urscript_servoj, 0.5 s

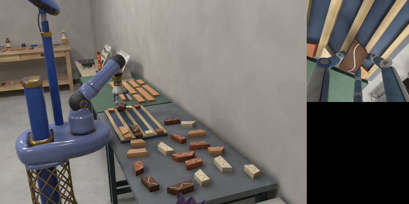R joints -21 55 53 86 -47 63 -95, 375 426 85, 0 0 -100, -100 1 0, 50, tips 0 -41 151, 24 15 150, -25 15 150. Torso joints 583. Base. Camera -66 -1655 807, 30 90 -32, 94 -33 -3
servoj([-0.3662, 0.9542, 0.9258, 1.5025, -0.8189, 1.1051, -1.6575])
rq_move(165)
set_thumb([0.000, -0.041, 0.151])
set_index([0.024, 0.015, 0.150])
set_middle([-0.025, 0.015, 0.150])
set_torso([0.583])
set_base([0.000, 0.000, 0.0000])

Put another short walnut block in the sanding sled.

servoj([-0.3782, 0.9835, 0.9007, 1.5098, -0.8408, 1.0679, -1.6447])
rq_move(192)
set_thumb([0.000, -0.036, 0.151])
set_index([0.023, 0.013, 0.150])
set_middle([-0.022, 0.010, 0.149])
